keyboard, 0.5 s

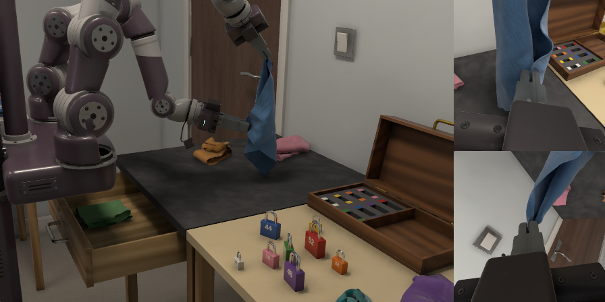R 102 175 1367, 53 73 43, -83 55 9, 3. L 54 371 1349, 97 25 0, -3 13 -99, 2. Base. Camera 1363, 1 31 95, 100 -2 0

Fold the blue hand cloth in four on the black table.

R> a7 f4 s10 i13 e11 j9 z3 L> a37 r13 w23 i5 e4 j3 x2
